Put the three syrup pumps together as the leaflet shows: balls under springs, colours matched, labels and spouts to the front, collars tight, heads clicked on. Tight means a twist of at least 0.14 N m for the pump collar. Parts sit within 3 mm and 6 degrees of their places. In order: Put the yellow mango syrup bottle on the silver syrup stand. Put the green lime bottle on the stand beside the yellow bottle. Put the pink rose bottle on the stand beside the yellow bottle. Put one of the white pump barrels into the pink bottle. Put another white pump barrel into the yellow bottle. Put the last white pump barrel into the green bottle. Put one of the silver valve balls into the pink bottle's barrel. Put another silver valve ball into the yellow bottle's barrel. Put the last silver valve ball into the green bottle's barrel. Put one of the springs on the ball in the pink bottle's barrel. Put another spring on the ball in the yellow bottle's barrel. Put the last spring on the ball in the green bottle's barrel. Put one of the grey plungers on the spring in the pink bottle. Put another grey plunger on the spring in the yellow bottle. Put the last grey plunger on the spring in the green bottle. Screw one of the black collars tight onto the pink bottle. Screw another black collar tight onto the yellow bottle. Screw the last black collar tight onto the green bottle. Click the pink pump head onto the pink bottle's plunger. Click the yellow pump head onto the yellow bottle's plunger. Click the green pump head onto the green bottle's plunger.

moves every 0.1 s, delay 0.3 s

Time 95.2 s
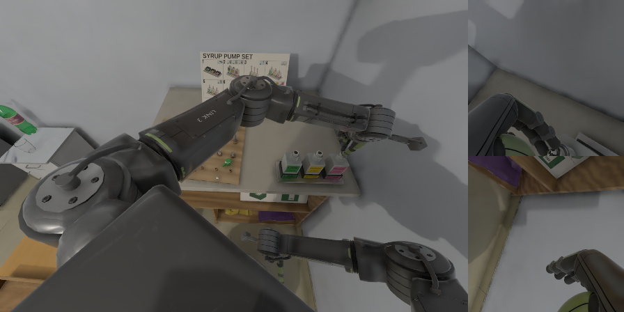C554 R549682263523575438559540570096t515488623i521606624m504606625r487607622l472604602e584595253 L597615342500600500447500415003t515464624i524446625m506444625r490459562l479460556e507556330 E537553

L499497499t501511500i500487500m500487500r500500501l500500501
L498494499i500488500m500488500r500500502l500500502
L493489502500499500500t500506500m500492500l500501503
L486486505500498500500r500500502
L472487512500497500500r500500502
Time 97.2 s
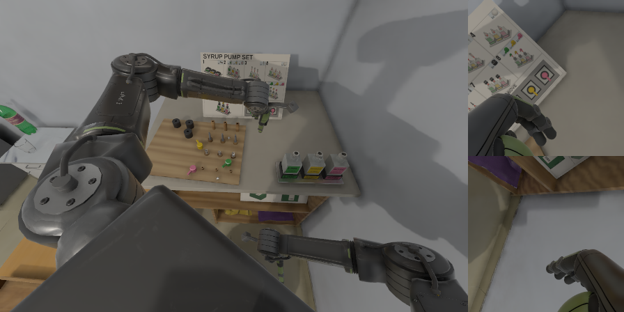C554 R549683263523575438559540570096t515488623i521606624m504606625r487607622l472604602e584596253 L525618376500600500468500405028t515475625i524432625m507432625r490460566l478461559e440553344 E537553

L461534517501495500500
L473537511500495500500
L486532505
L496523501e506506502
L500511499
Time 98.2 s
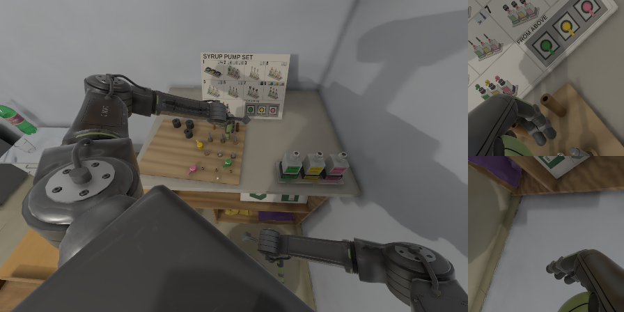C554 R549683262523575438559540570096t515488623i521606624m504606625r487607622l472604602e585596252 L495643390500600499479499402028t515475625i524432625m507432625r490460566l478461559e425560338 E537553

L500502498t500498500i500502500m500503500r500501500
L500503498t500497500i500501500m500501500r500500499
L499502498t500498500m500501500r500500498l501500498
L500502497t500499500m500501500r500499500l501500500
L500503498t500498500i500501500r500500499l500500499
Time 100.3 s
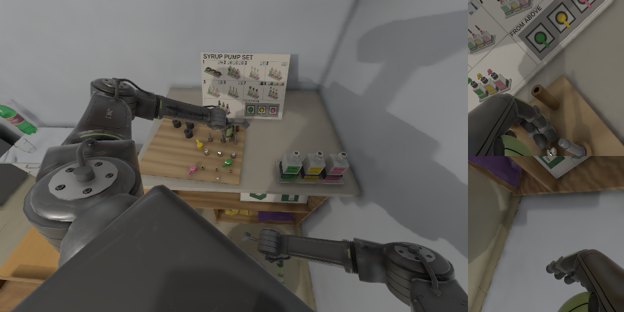C554 R549683263523575438559540570096t515488623i521606624m504606625r487607622l472604602e585596253 L494649390500600500479500402022t515472624i524435625m507435625r490460566l479461560e427563338 E537553

L500499498
Lt500496500i500506500m500505500
L500499498m501505500
L500499497501500501500t500496500i500507499m501506499
Lt500496500i500508499m500506500
L500498498500500500500i500507499m500505500
Lt500497500m500505500
Lt500496500i500505500m500506500
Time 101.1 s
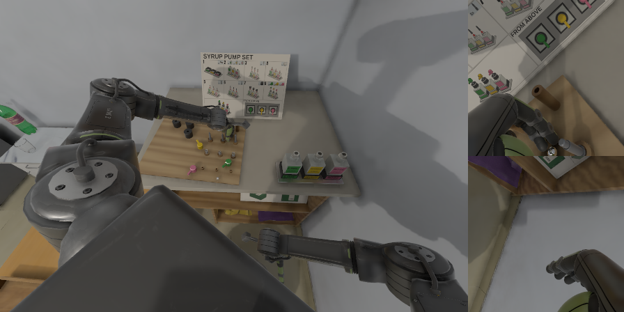C554 R549683263523575438559540570096t515488623i521606624m504606625r487607622l472604602e585596253 L494648389500600500479500402014t515469624i524440626m506439625r490460566l479461560e426563338 E537553

Lt500501500i500502500m500501500
Lt500497499i499501499m500501499r500500498l500500499
L501496498r500500497l500500497
L501486498t500493499i499501500m500503499
L503472497i500502500r500500497
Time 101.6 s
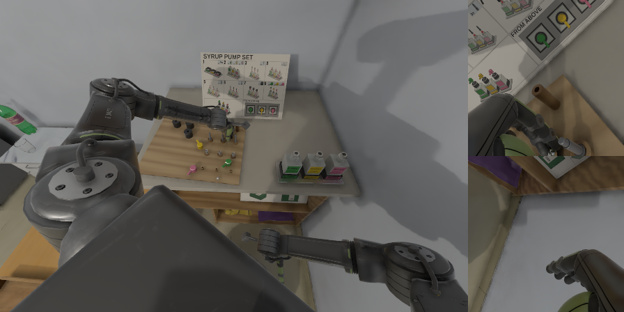C554 R549683263523575438559540570096t515488623i521606624m504606625r487607622l472604602e585596253 L494648389500600500479500402005t515466625i524448626m506445626r490460566l479461560e426563338 E537553

L510460493t500495499i500503500r500499498l501499498
L521454487500501500500m499504498
L533456480
L543462475500502501500e525490512
L549469472e533492514
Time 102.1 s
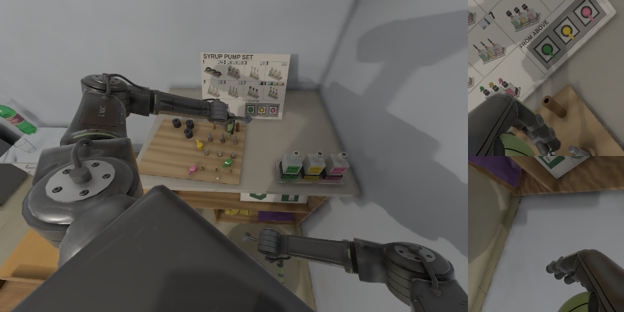C554 R549683262523575438559540570096t515488623i521606624m504606625r487607622l472604602e585596253 L496638388500600500479500402004t515465625i524447626m507445626r490460562l479461557e424559338 E537553

L551474471499502500500e538496513
L552479469e543497512
L538486477500501500500e534498508
L516494489e515500503
Le504498501
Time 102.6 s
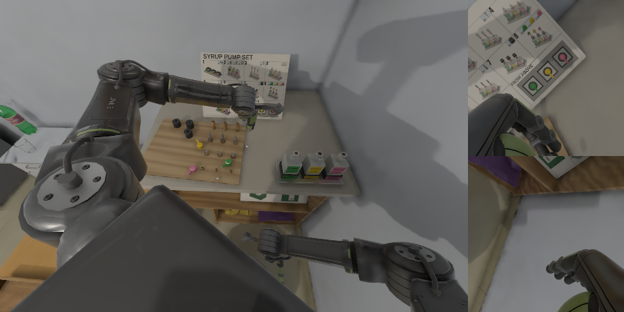C554 R549683263523575438559540570096t515488623i521606624m504606625r487607622l472604602e585596253 L519619375500600500476500403000t515461623i524449625m506448624r490459562l479460556e437555343 E537553

L499499499
hold
hold
hold
R500499499
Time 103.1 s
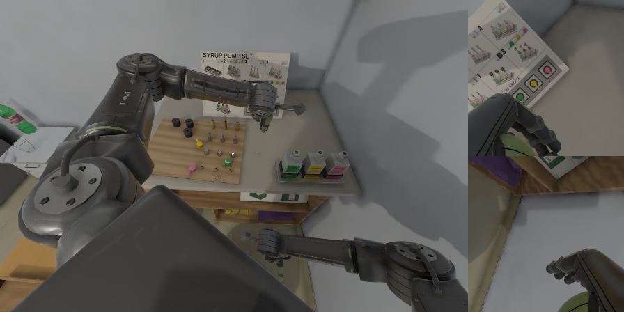C554 R549681262523575438559540570096t515488623i521606624m504606625r487607622l472604602e585595253 L529614370500600500476500403000t515461623i524449625m506448624r490459562l479460556e446552346 E537553

hold
hold
hold
hold
hold
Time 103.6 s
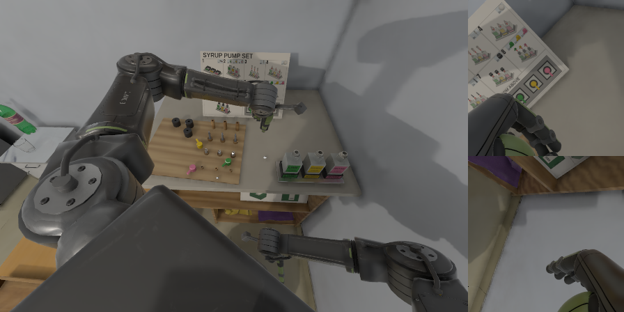C554 R549681263523575438559540570096t515488623i521606624m504606625r487607622l472604602e585595253 L529614370500600500475500403000t515461623i524449625m506448624r490459562l479460556e446552346 E537553

hold
hold
hold
hold
hold
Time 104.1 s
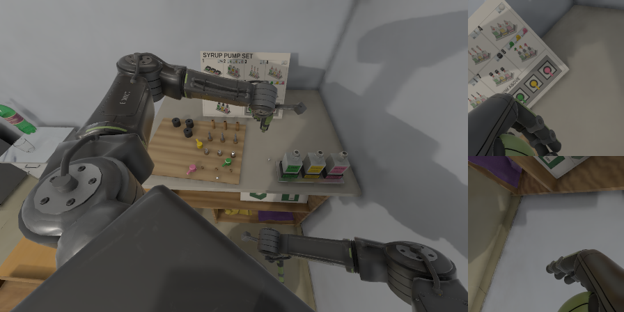C554 R549681263523575438559540570096t515488623i521606624m504606625r487607622l472604602e585595253 L529614370500600500475500403000t515461623i524449625m506448624r490459562l479460556e446552346 E537553

hold
L502496496501504500500t500501500i500499500m501499501
L505496492501509500500t500506500i500493500m501493501r500501502l500500502
L511508486501514499500t500511501i500487500m501486501r500501503l500501503
L517524480502519499500t500512501i500485501m500485501
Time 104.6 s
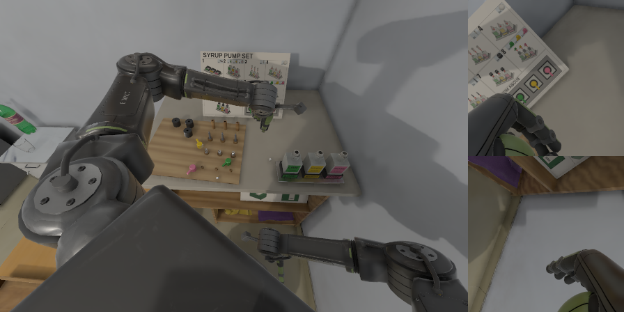C554 R549681263523575438559540570096t515488623i521606624m504606625r487607622l472604602e585595253 L529614370500600500475500403000t515461623i524449625m506448624r490459562l479460556e446552346 E537553

L518537478502521499500i500489500m500490500r500500502
L516544480502519498500i500494500l500500501e507519499
L510545486501514498500l500500501
L505540491500509499500
L501530496
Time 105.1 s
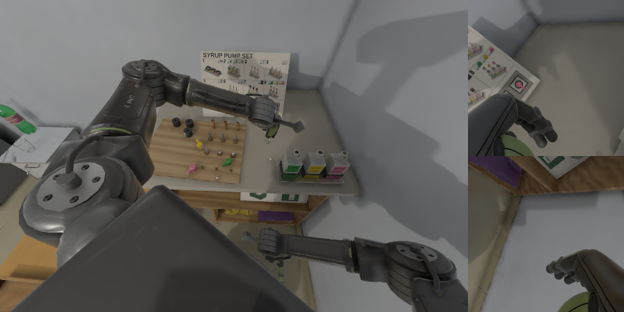C554 R549681263523575438559540570096t515488623i521606624m504606625r487607622l472604602e585595253 L536623362501600503449503414024t515473624i524435626m507433625r491460565l479461559e447557345 E537553

L500520499501501499500
L500509499
L500502499
L501499499500500500500
hold
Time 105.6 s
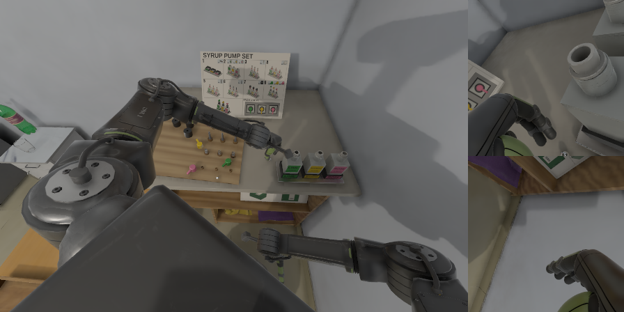C554 R549681263523575438559540570096t515488623i521606624m504606625r487607622l472604602e585595253 L539643359503600503437504423027t515474624i524432625m507432625r491460566l479461559e450566344 E537553

Lt500499500
L500500499t500496500i500502500m500501500r500500499l500500499
L501502499t500497500m500503500r500500501l500500501
L501504498t500496500m500502500r499500500l500500499
L501504498t500501500m500499500r499500501l500500501
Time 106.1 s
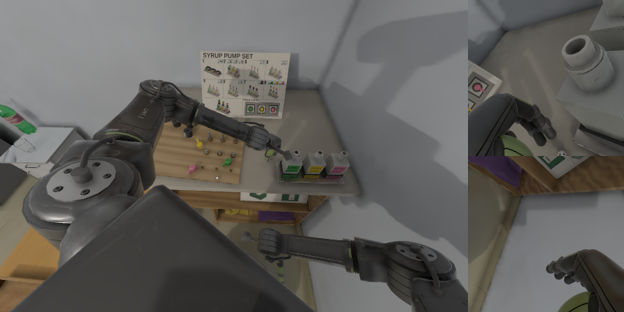C554 R549681263523575438559540570096t515488623i521606624m504606625r487607622l472604602e585595253 L539644359503600503436504423027t515474624i524432625m507432625r491460565l479461559e450567344 E537553

L501504498t500501500m500501500
L501503499m500501500
L501503499
L500503499
L500503498
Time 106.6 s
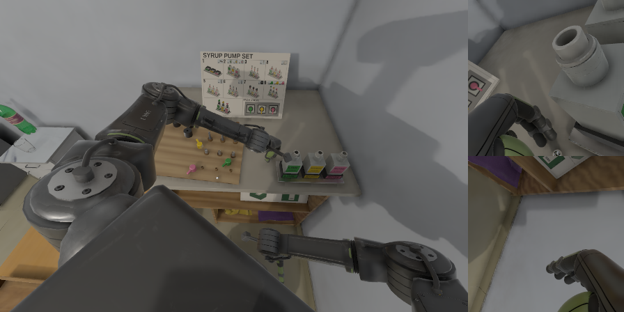C554 R549681263523575438559540570096t515488623i521606624m504606625r487607622l472604602e585595253 L539647358503600503437504423023t515472624i524434625m507434625r490460566l478461560e451568344 E537553

L500503498
L500502499
L500501499
L500501499
L500501499
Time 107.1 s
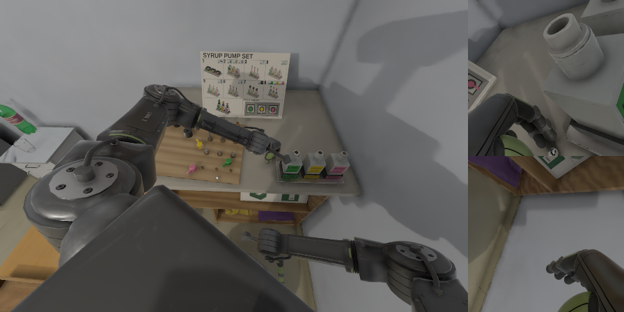C554 R549681263523575438559540570096t515488623i521606624m504606625r487607622l472604602e585595253 L539649358503600503436505423022t515472624i524434625m507435625r490460566l478461560e451570344 E537553

L500499499
hold
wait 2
Lt500499500
hold
L500499498t500495500i500505500m500504500
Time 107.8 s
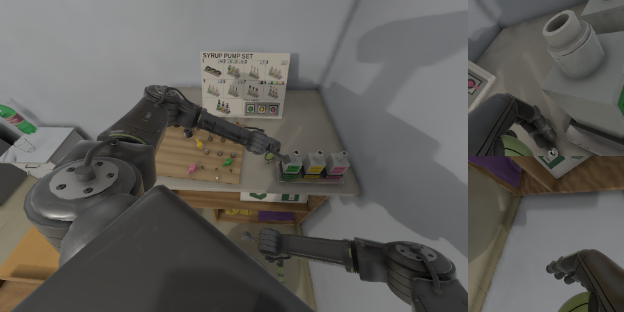C554 R549681263523575438559540570096t515488623i521606624m504606625r487607622l472604602e585595253 L539649358503600503436504423023t515472624i524434625m507435625r490460566l478461560e451570344 E537553

L500499497
Lt500495500i500505500m500505500
Lt500495500i500505500m500505500
Lt500496500i500505500m500505500
Lt500495500i500506500m500505500
Lt500495500i500506500m500505500
Lt500499500i500506500m499500500
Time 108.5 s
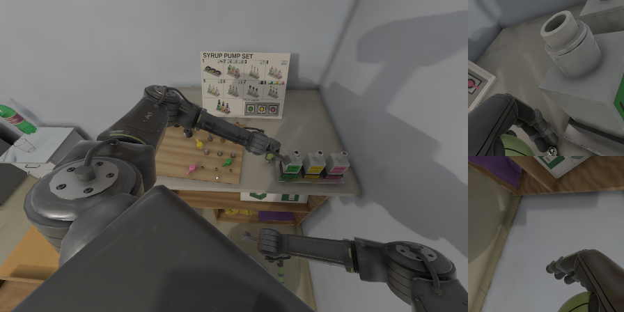C554 R549681263523575438559540570096t515488623i521606624m504606625r487607622l472604602e585595253 L539649358503600503436504423010t515466625i524441626m507441625r490460566l478461560e451570343 E537553

Lt500496498i499502499m500501499r500500499l501500499
L500500499500500501500t500495498m500501499r500500498l501500498
L500500499498500502500t501495498i499500499r500500497l501500497
L501500499496500503500t501496499r500500497
L501500500496500504500i500502499l500499498
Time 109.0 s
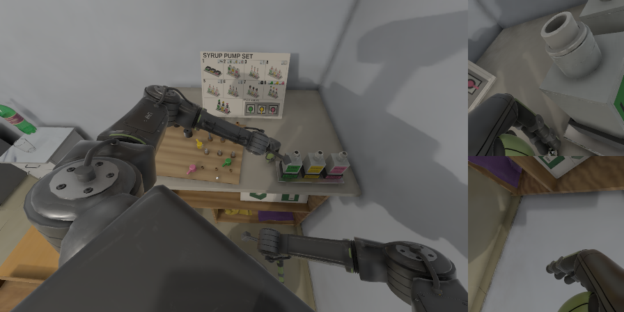C554 R549681263523575438559540570096t515488623i521606624m504606625r487607622l472604602e585595253 L539649358503600503436505423005t515465625i524446626m506444625r490460566l478461560e451570344 E537553

L501500500497500503500
L501500499498500502500
hold
hold
L500488498r500499499
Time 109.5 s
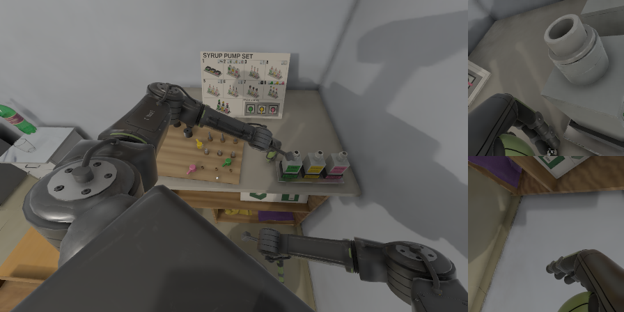C554 R549681263523575438559540570096t515488623i521606624m504606625r487607622l472604602e585595253 L539649358498600498437497423005t515464624i524445625m507444625r490460563l479460556e453569344 E537553

L500474498
L501456499
L502445498e494473504
L509439494e502470504
L519440491e512473504
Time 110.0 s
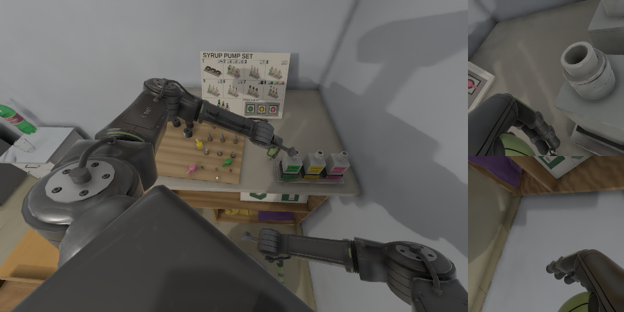C554 R549681263523575438559540570096t515488623i521606624m504606625r487607622l472604602e585595253 L539644358497600497437496423005t515464624i524445625m507444625r490459562l479460556e453566344 E537553

L533448485501501499500e528479503
Re500500501 L544458480e541482501
L553468478501500499500e552486498
L555481476e556493493
L550497478501500499500
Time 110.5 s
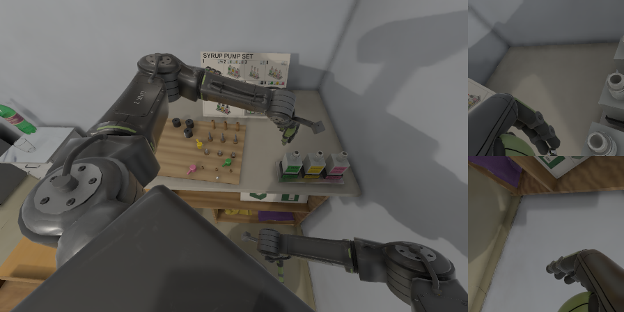C554 R549682263523575438559540570096t515488623i521606624m504606625r487607622l472604602e585596253 L550613354498600498436497423005t515464624i524445625m507444625r490459562l479460556e457553347 E537553

L540511482502500499500
L523519489
L508520496
L500513499
hold
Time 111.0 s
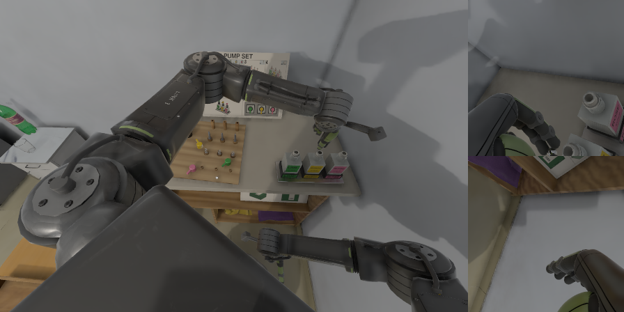C554 R549681263523575438559540570096t515488623i521606624m504606625r487607622l472604602e584595253 L575609343499600500436499423005t515464624i524445625m507444625r490459562l479460556e483550343 E537553

hold
Lm500503499
Lt500497499i499501500m500502499
Lt500499500i500501500m500501500
Lt500501500i500499500m500499500
